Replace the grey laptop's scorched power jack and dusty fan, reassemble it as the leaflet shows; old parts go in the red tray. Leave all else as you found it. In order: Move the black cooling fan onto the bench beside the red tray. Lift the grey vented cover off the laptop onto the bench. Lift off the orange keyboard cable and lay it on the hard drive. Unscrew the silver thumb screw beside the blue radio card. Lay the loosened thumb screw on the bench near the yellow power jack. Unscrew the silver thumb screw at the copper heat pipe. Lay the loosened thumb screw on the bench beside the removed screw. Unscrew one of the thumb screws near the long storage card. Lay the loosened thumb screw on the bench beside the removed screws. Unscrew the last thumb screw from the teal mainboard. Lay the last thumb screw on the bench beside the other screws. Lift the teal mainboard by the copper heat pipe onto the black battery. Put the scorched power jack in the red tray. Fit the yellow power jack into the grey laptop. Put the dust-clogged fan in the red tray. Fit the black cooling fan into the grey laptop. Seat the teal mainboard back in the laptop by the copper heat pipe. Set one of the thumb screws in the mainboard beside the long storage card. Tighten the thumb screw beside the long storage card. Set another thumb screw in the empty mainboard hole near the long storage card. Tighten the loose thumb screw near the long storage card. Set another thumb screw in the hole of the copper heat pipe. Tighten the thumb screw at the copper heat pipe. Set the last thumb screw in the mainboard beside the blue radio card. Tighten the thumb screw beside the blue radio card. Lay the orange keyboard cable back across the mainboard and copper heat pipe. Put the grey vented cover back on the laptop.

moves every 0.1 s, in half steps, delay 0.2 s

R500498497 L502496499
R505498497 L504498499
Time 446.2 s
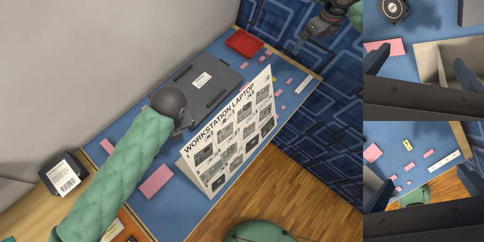C565 R616642394501600500592499539110e710636324 L489654310500600500592500539110e429611199

R515498497 L510498503 B501501502
R524496495500502500500 L518498504500502500500 B502502505
R531496495500504500500 L523496508500504500500 B503504508
R540496494500504500500 L530498511500504500500 B504505510
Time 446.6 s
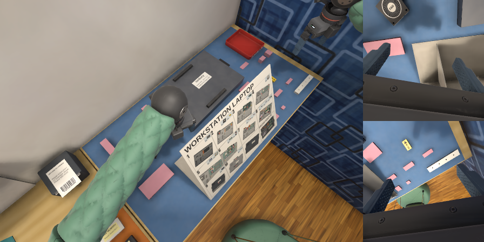C565 R617642394501600500592499540110e711635323 L489654310500600500592500540110e429611199

R547496493500504500500 L534498513500504500500 B505506511
R555498490500506500500 L539498514500506500500 B505506513
R561498489500506500500 L543496516500506500500 B506507515
R566496489500506500500 L549496517502506499500 B506507516
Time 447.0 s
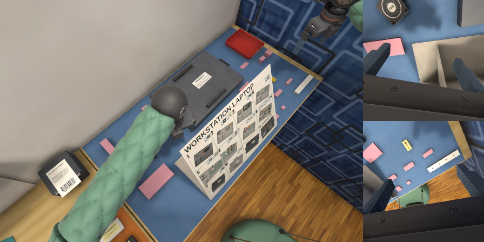C565 R617642394501600500592499539110e711635324 L489654310500600499592501539110e428613200

R566496489500506500500 L549498517502506499500 B506507516
R568496488500506500500 L552498517500506500500 B507508516
R569496490500508500500 L550498518500506500500 B507508516
R562498490500506500500 L546500519500506500500 B506508516
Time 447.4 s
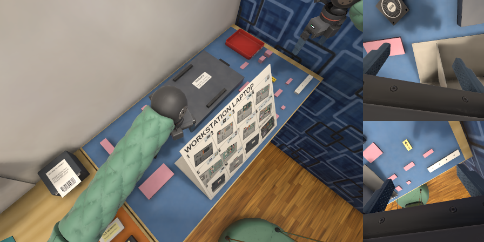C565 R617642394500600500592500540110e712633325 L489654310500600500592500540110e427616201

R561496489500506500500 L543498516500506500500e518504546 B506507515
R557494491500506500500 L542496514500506500500 B506506513
R554496493500504500500 L539496514 B505506512
R548496495500504500500 L533498511500504500500 B504505511
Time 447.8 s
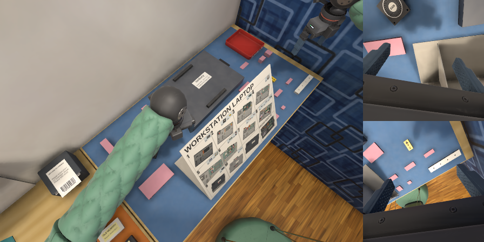C565 R616642394500600500592500540110e713631325 L489654310500600499592500540110e425618203

R493496500500500500500 L497496495500500500500 B499499497
hold
hold
hold
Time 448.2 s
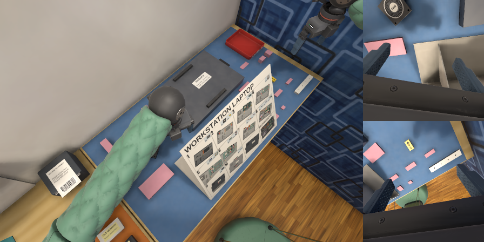C565 R615642394500600500592500540110e714629325 L488654309500600499592500540110e424618203

R501502502 L500500500
hold
hold
hold
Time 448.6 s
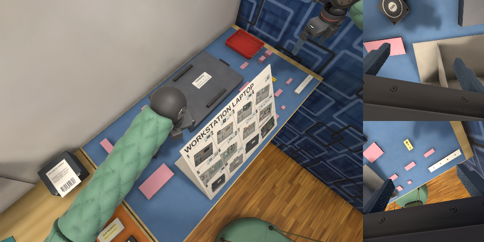C565 R616642394500600500592500539110e714629325 L489654310500600499592500540110e425618203

hold
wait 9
R494498499 L495498496 B499499498
R482498498500498500500 L484498492500498500500 B498498496
R485496496 L487496492 B501501501
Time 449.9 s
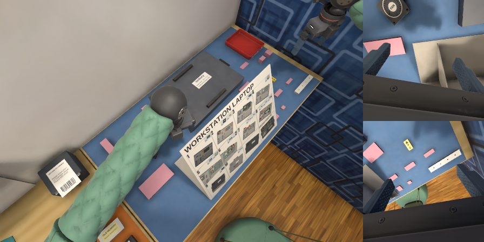C565 R616643394500600500592500539110e714630325 L489654310500600499592500540110e425618203

L495496493
hold
B503504505
B509512515
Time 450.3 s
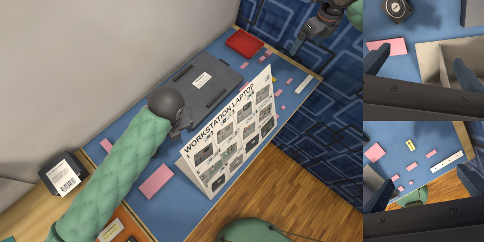C565 R614643394500600500592500540110e711630326 L487654309500600499592501540110e424618201

B515522526
B520531536
B524536541
B527539545
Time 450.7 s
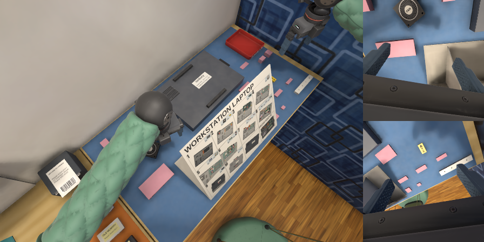C565 R604643394499600500590501543110e698630331 L480654306499600499590501543110e416618193

B526538544
B522534539
B518527532
B512518522
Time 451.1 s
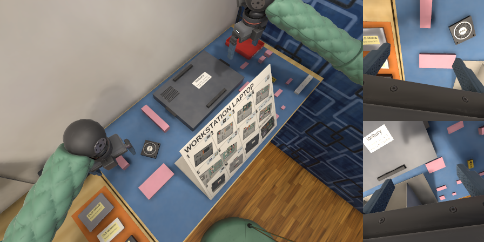C565 R549643392501600500583499555110e658630342 L438655286501600499583500556110e397618169

B505508510
hold
hold
hold
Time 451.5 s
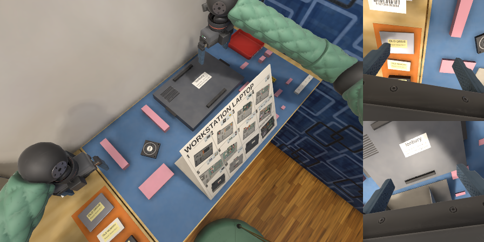C565 R526642388501600500579499561110e639630346 L423654275500600499579500561110e388618156

hold
hold
hold
hold
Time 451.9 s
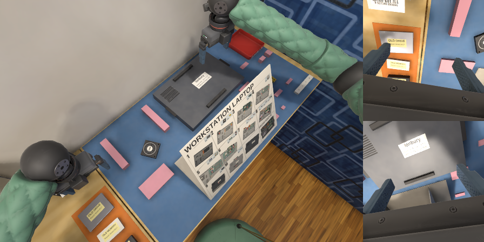C565 R527643389500600500579500561110e638630346 L424654276500600499579501561110e388618156

hold
hold
hold
R498496497e497480512
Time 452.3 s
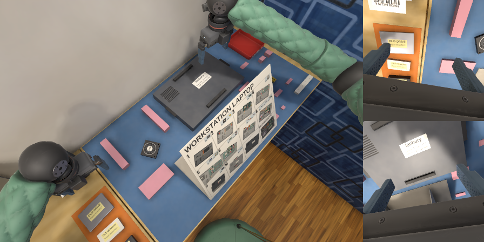C565 R526643388500600500579500561110e638630346 L423654276500600499579501561110e388618156

Re510456520
Re513448522
Re510450520
Re507456517
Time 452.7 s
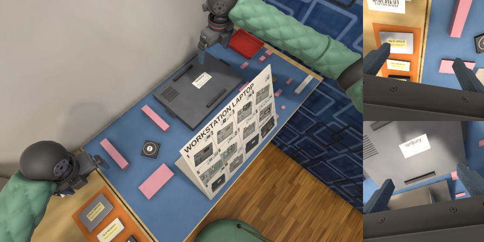C565 R526643389500600500579500561110e640625348 L423654276500600499579501561110e388618156

Re504456517
Re503454518
Re500456517
Re496460515
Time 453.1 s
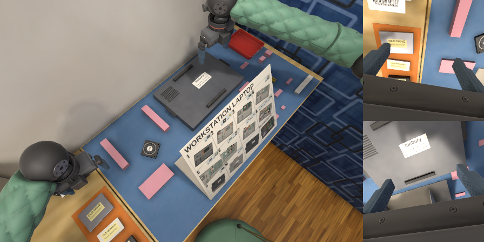C565 R527643388500600500579500561110e645613351 L424654276500600499579501561110e388618156

Re495462513
Re497464512
Re494468512
Re494466512
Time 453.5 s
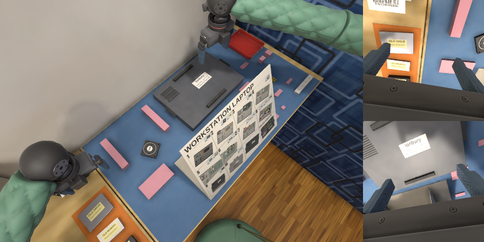C565 R527643389501600500579500561110e647603354 L423654276500600499579501561110e388618156

Re491468511
Re493470510
Re488470511
Re488470511
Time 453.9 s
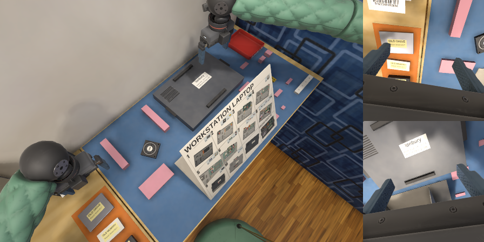C565 R527643388500600500579500561110e649594356 L424654276500600499579501561110e388618156

Re490470510
Re487474509
Re487472509
Re487472509
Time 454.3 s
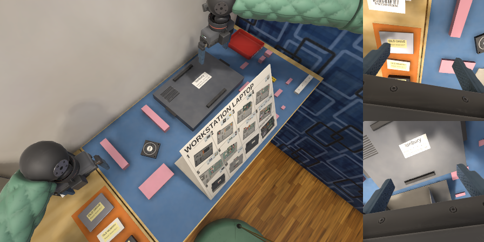C565 R527643388500600500579500561110e650586357 L424654276500600499579501561110e388618156

Re483474510
R499494496e483472510
Re484472509
Re486476508
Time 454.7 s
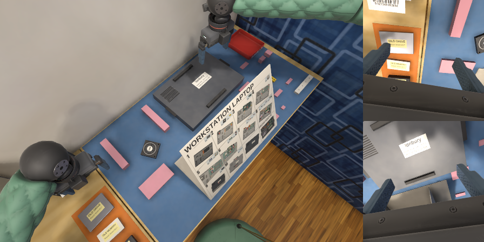C565 R527643388500600500579500561110e650579358 L424654276500600499579501561110e388618156

Re480472510
Re480472510
Re480472510
Re480474510
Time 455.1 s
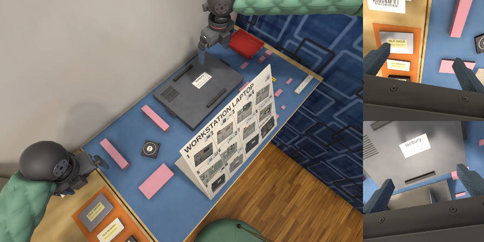C565 R527643388500600500579500561110e649572359 L424654276500600499579501561110e388618156

Re479472508 Le501500509
Re479468508 Le501500509
Re479470508
Re474470509
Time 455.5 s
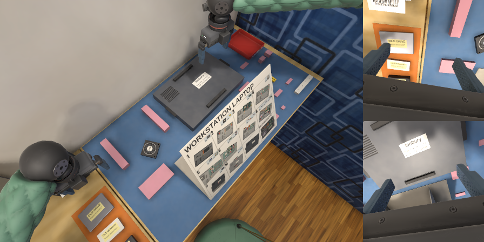C565 R527643388500600500579500561110e648565359 L423654276500600499579501561110e388618156

Re476466507
Re477466506
Re473462507
Re473466507
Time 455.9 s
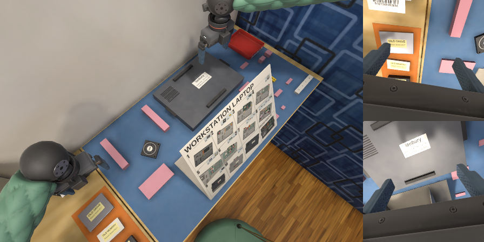C565 R527643388500600500579500561110e647558359 L424654276500600499579501561110e388618156

hold
hold
hold
R473510465500492500462e454496515 L493498463500522500470
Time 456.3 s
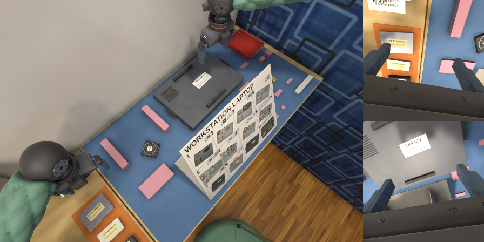C565 R527643388500600500579500561110e645552359 L423654276500600499579501561110e388618156

R444522432500484500500e430492523 L486498432500546500500
R431524417502482499500e420496525 L479498416502554499500
R432522418502482499500e419500524 L482498417502554499500
R433526420500480500500e417500522 L485498417500554500500
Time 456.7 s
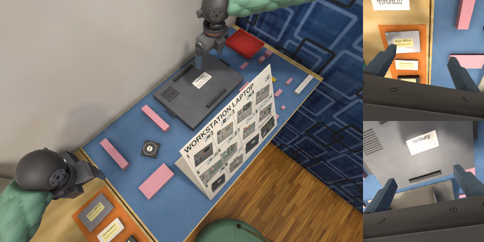C565 R521646382500600499575500566089e639550361 L422654269500600499588501547080e387615148

R434528422498480501500e414502520 L487498420500554500500
R436528425500482500500e412504518 L485498424500552500500
R434528422500480500500e401504517 L485498420500554500500
R434526422500480500500e399506513 L485498420500554500500
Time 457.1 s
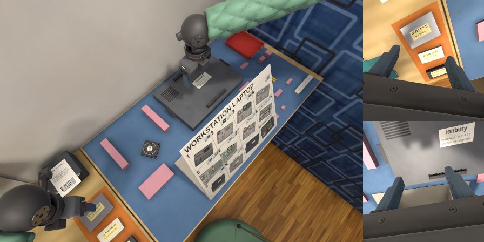C565 R506651365501600500566500576072e625550365 L419655251500600500600500508080e386609130

R436528421500482500500e399512511 L483500418500554500500
R433526420500482503500e399512506 L483498418500554500500
R435526423500482503500 L486498422500552500500
R437528422500480500500 L489498429500554500500
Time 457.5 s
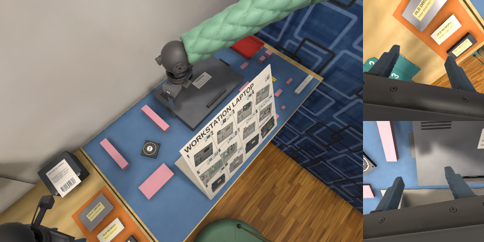C565 R494658350501600500555499583072e605551367 L416655236500600500596500472080e387601111

R436526425500480500500e390520495 L491502443500550500500
R435528423498480501500e390520490 L494518457500532500500
R436526425500482503500e397520487 L496530471500512500500
R438528427501480502500 L500522486
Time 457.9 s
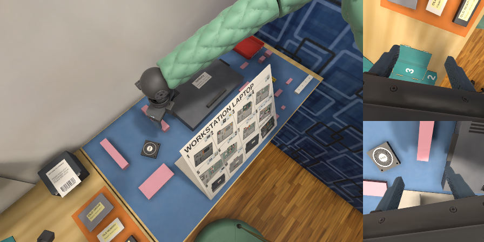C565 R477665330501600500541499591072e584553367 L412655219500600500574500433080e391594094

R443528430500480500500 L502506496498500501500
R461536449500486500500
R480540472 L503496500500500500500
R495524489
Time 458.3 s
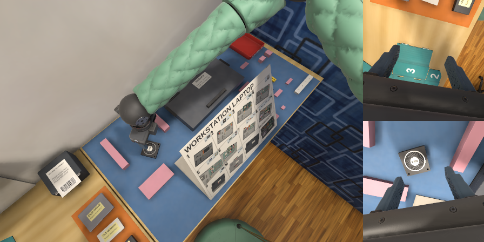C565 R463671314501600501527499596072e564557363 L411660215500600500571500429080e393593091

Re485508496
R503498500
L503496500
hold
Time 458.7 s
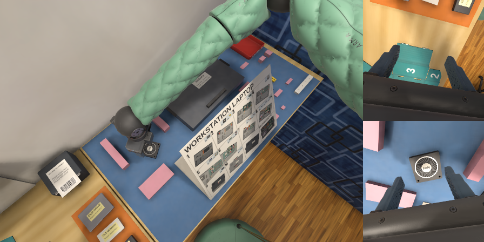C565 R460677311500600501525499597072e558561362 L412660215500600500571500429080e393593090

hold
R503494500 L503496500
L504494499
hold
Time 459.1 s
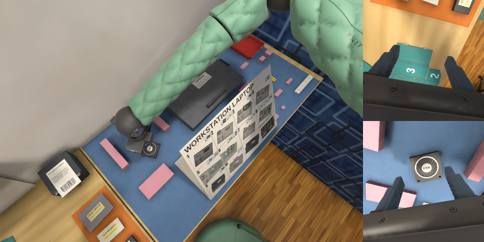C565 R460677310500600501525499597072e558561362 L411660215500600500571500429080e393593091

hold
L503496500
hold
R504510502
R505532504
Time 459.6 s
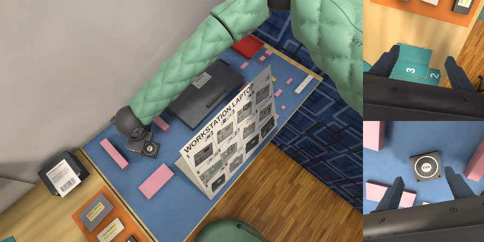C565 R460677310500600501525499597072e558561362 L412660215500600500571500429080e393593091

R506548505498502501500
R506554505e488540497
R506548505e484534494
R504534502e484526494
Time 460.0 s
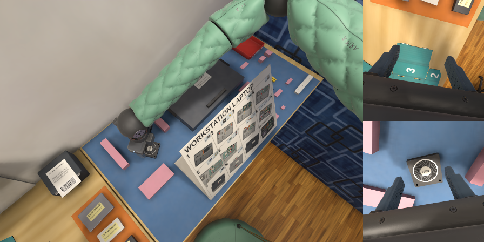C565 R461683311500600500525500597072e558565362 L412660215500600500571500429080e393593091

R503520498
hold
hold
R503498500500500500479
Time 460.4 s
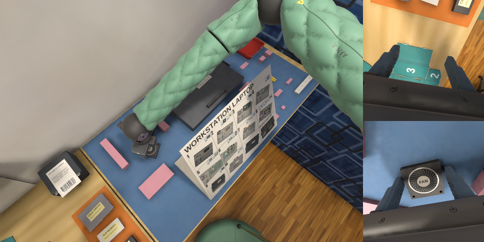C565 R461692312500600500525500597072e556570361 L412660215500600500571500429080e393593091

R503498500
hold
hold
hold
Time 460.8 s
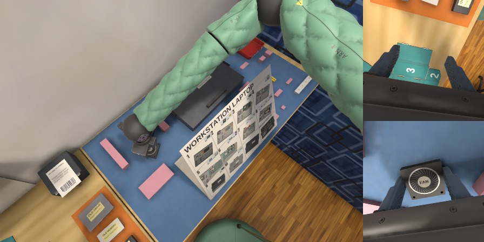C565 R461692312500600500525500597063e556570361 L412660215500600500571500429080e393593091

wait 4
R504498499
hold
hold
hold
R502486499
R502470499
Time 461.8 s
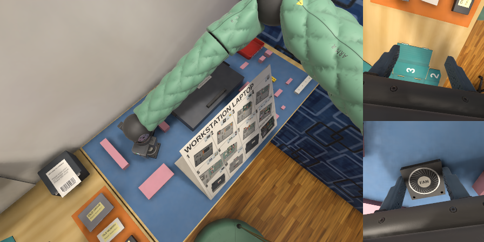C565 R461692312500600500526500597062e556570361 L412660215500600500571500429080e393593091

R503442500
R504418502e512460503
R512412513e521452505
R527426530e535460507
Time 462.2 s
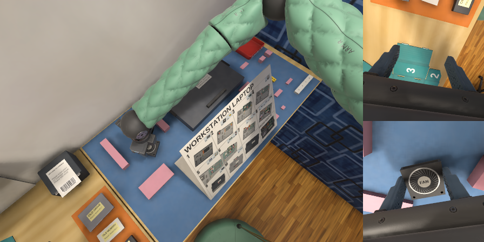C565 R461686312500600500525500597062e558567362 L412660215500600500571500429080e393593091

R541450557500506500500e555478512
R556476578500512500500e572494515
R563492588500514500500e579502515
R564498589500512500500e574504511
